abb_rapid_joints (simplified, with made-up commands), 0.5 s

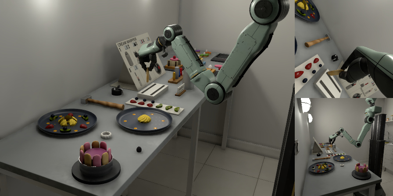R joints 18 19 118 -4 -89 -32, 632 -200 190, 11 -42 -90, 99 8 8, 0, tips 19 43 149, 22 67 151, 8 54 78, -13 50 69. Torso joints 731. Base. Camera 35 1364 672, 33 -87 -36, -93 -37 3
MoveAbsJ [17.8,18.7,118.4,-3.8,-89.4,-31.9], v10, fine, tool0;
g_MoveTo 0.0;
Set_thumb [19.2,43.1,149.1];
Set_index [21.6,67.1,150.9];
Set_middle [8.1,53.7,78.2];
Set_ring [-13.1,49.8,69.4];
Set_torso [730.5];
Set_base [0.0,0.0,0.0];

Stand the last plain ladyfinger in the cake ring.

MoveAbsJ [4.4,13.4,127.0,-7.5,-93.5,-28.7], v300, fine, tool0;
Set_thumb [20.1,52.2,146.3];
Set_index [22.7,58.0,148.0];
Set_middle [8.1,53.7,78.0];
Set_ring [-13.1,49.9,69.4];
Set_base [0.1,0.0,0.0];
